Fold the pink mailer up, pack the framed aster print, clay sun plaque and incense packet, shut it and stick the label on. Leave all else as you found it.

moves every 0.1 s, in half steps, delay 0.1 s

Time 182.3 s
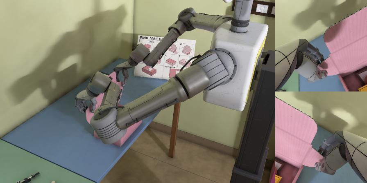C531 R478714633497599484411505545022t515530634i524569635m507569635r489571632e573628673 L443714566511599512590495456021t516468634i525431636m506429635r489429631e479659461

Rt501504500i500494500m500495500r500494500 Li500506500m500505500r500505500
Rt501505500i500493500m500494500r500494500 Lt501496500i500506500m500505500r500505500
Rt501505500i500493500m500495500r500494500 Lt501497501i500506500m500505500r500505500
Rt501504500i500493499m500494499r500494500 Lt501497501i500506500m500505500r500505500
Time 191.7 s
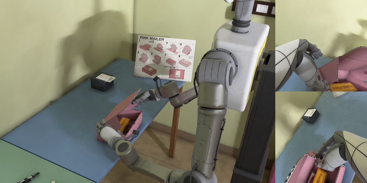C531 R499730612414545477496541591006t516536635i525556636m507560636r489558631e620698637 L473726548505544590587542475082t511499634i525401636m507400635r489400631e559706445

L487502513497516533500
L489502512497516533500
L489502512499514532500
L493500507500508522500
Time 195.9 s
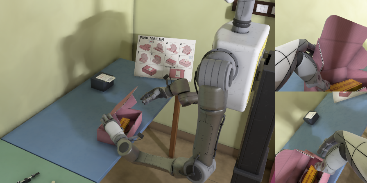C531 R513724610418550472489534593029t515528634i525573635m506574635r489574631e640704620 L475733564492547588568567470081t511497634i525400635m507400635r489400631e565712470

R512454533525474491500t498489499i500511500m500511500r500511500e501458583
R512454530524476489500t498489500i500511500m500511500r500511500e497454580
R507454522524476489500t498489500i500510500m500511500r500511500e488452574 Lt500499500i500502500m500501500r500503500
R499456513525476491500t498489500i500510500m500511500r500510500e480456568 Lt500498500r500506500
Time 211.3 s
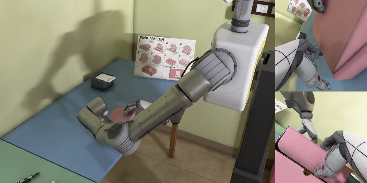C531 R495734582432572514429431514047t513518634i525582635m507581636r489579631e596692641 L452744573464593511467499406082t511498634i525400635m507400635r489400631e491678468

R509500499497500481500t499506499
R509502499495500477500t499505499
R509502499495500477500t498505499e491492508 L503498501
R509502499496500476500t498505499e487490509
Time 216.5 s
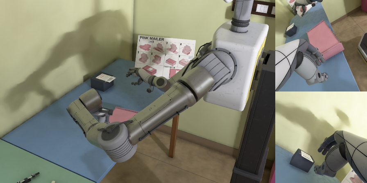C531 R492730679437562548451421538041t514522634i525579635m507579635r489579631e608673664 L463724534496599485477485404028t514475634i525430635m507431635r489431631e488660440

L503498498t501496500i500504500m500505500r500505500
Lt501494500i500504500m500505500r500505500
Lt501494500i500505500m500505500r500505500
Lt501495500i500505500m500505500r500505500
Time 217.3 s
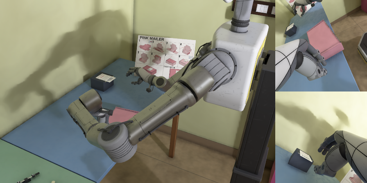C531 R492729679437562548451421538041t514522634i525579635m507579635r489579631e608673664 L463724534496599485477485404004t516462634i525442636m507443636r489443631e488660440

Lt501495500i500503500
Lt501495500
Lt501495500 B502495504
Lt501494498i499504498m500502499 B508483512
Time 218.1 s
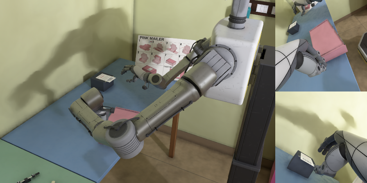C531 R482729687434561544449421534041t514522634i525579635m507579635r489579631e600673676 L463724539497599485483485403000t518453633i525445636m506448634r489444631e493660447

Lt500501500i499502499 B519461527
B513472519
B506486509
hold
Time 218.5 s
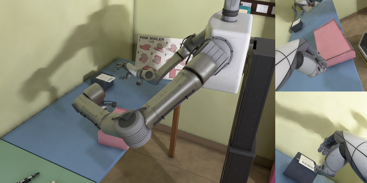C531 R471730695432562539446421530041t514522634i525579635m507579635r489579631e588672694 L463724547498599484490484402000t518456634i525445636m507447635r489444631e500660456

hold
hold
hold
hold
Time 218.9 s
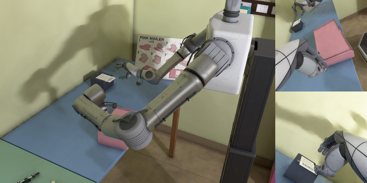C531 R471729694431561539446421530041t514522634i525579635m507579635r489579631e588672695 L463724545498599485490485402000t518456634i525445636m507447635r489444631e501660457

hold
hold
R503496497
Lt500498499
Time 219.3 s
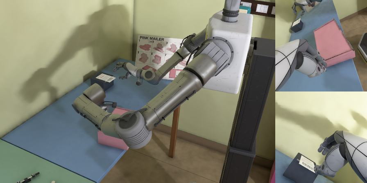C531 R471729694431561539446421530041t514522634i525579635m507579635r489579631e588673695 L463724546498599485490485402000t518456634i525445636m507447635r489444631e501660457

Rm500499500r500499500
R494516505t500502500
R485536511t500508499i500496500m500498500
R483546510t500501500i500499500m500499500
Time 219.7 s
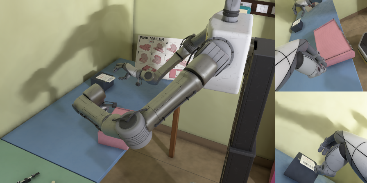C531 R470732695431561539446421530039t514523634i525579635m507578635r489578631e587673694 L463724546498599485490485402000t518456634i525445636m507447635r489444631e501660457

R483544510t500505500i500497500m500498500r500497500
R483534510t500498500i500501500m500499500r500499500
R483524510t500502500i500497500m500497500r500497500
R484514512t500502500i500496500m500495500r500496500
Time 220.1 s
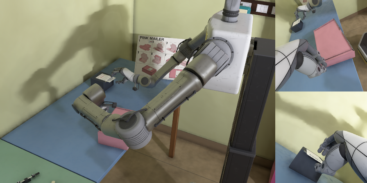C531 R465741698431561539447421530034t515527634i525577635m506576635r489576631e581678689 L463724546498599485490485402000t518456634i525445636m507447635r489444631e501660457

R484506512r500496500
R485502509t500501500i500499500m500499500 Lt500497500i499503499
R486502509t501517496i499491498m500496499
R492500506t500500501i500499500m500499500
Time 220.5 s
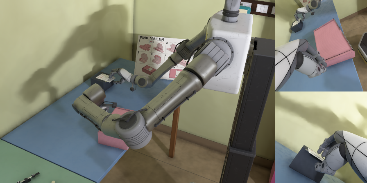C531 R461743700431561539447421530027t515529634i525573635m506572635r489572631e577679686 L463724546498599485490485402000t518456634i525445636m507447635r489444631e501660457

Rt500503500i500498500m500498500 Lt500497499
Rt499493502i501503501m500501501 Li500503499
Rt500499501i500500501m500498501r500497500
Rt500502501i500497501m500495501r500495500 Lt500498499
Rt501504500i500496500m500494500r500495500
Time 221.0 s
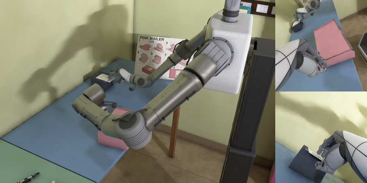C531 R461743701431561539446421530022t515532634i525570635m506570636r489572631e575679685 L463724546498599485490485402000t518455634i525445636m507447635r489444631e501660457

Rt501505500i500494500m500494500r500495500
Rt501505500i500494500m500494499r500495500
Rt501504500i500495500m500494500r500495500
Rt501505500i500494500m500499499r500495500
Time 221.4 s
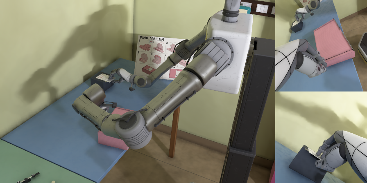C531 R461743701431561539446421530010t516537634i525564636m506563636r489565631e575679685 L463724546498599485490485402000t518456634i525445636m507447635r489444631e501660457

Rt501505500i500494500r500495500
Rt500504499i500497499m500496499r500495500 Lt500497499i499503499
Rt502521491i498488494m500492497r500494500 Lt500497499
Rt505536481i496479489m499487494r500496500 Lt500497499
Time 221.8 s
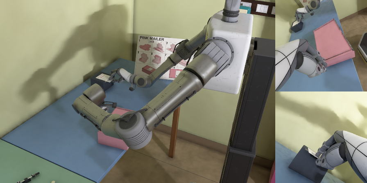C531 R461743701431561539447421530005t517540635i525561637m507562635r489559631e576679685 L463724546498599485490485402000t518456634i525445636m507447635r489444631e501660457

Rt506541476i495475487m499484492r500493497 Lt500497499
Rt504536479r500490495 Lt500498499i499502499
Rt504535480
R500500500t504534480
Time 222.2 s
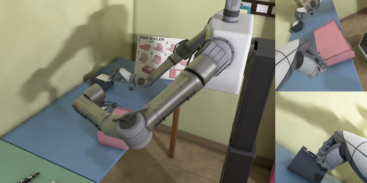C531 R461742701431560540447420529000t518546632i524559635m507560635r488557632e575678685 L463724546498599485490485402000t518456634i525445636m507447635r489444631e501660457

R496482502t504535480
R495462503t503535479i496477488
R495450503t503535480e505474524
R496446500t503534480r501496498e502474523
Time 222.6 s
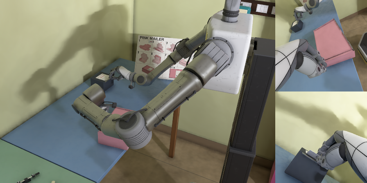C531 R460738702431561539446421530000t518547632i524557634m508558634r488553630e577677688 L463724546498599485490485402000t518456634i525445635m507447635r489444631e501660457

R498444501t503533481e506476522
R501444502t503532481r500501501e507478521 Lt500497500i500503499
R500446500t502532481e507478519
R500448500t502532481e506480517
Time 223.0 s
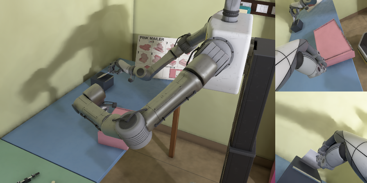C531 R459727702432562539446421530000t518548632i524557635m508558635r489549628e579671693 L463724546498599485490485402000t518456634i525445635m507447635r489444631e501660457

R500448500t502532481e506480517 Lt500497499i499503499
R500456500t502532482r500499500e504482514 Lt500497499
R501474502t502532482m498487492
R502492499t502532482
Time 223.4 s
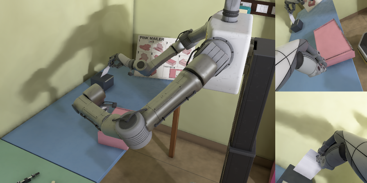C531 R458717702432562539446421530000t518548632i524557635m508558635r489549629e581666698 L463724546498599485490485402000t518455634i525445636m507446635r489444631e501660457

Rt502531482r500501501 Lt500498499
Rt501531482m498486492
Rt501531482r500502501
Rt501531482r500502501
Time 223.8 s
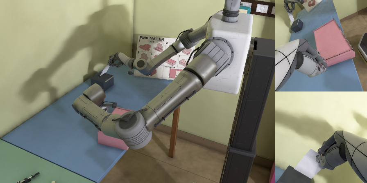C531 R458716702431561539446421530000t518548632i524557635m506558634r489550629e581666698 L463724546498599485490485402000t518455634i525445636m507446635r489444631e501660457

Rt501531483m503488493
R503496501t499525487i496480490m504490495r500503501
Rt497516492i497483492m503493496
Rt497516492m500495497r500501500
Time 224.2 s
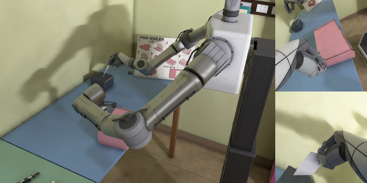C531 R458716702431561539446421530000t519550631i525557635m506554633r489551630e581666698 L463724546498599485490485402000t518456634i525445636m507446635r489444631e501660457

Rt497517492i494484493m499492496r500497499
R505498496t497518492i493486494
R513494465495504504500t497518492i494484492r500498499
R524490429491508509500t497518492i497481491m500495498r500499500
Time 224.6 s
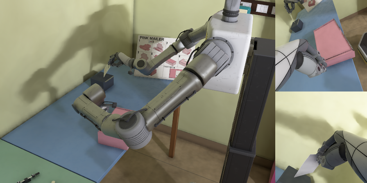C531 R459716702431561539446421530000t519549631i524558635m506553632r489550630e582666698 L463724546498599485490485402000t518456634i525445636m507446635r489444631e501660457

R531488406489512510500t497523489i497478489m500494497r500499500e505540473
R532486402490512511500t498527486i498473486m500494497r500498499e498542468
R530488402490512511500t499530483i495474485m500492495e498546461
R531488404490512511500t498530483i494475486e495550456
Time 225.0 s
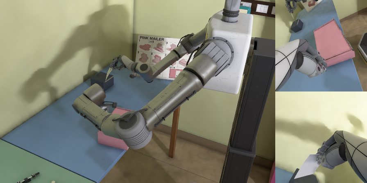C531 R464713684430560539454421540000t519550632i526557635m506553633r489549629e584673693 L463724546498599485490485402000t518456634i525445636m507446635r489444631e501660457

R532488402490510511500t498530483i494474486r500499500e493550451
R532490403490510511500t498530484e493550446
R530490402490512511500t498529484e487550440
R529492401492510510500t498529484i494473485m499491496r500499500e485550434
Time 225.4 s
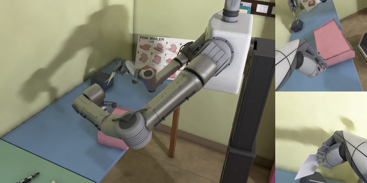C531 R471711664429557540464421549000t519550631i525557635m507553633r489547629e583683684 L463724546498599485490485402000t518456634i525445636m507446635r489444631e501660457

R527494401491510509500t497529484e483548431
R527498401491510509500t497529484e482544427
R524500401493508508500t497529483r500501500
R521504402494506507500t497529483
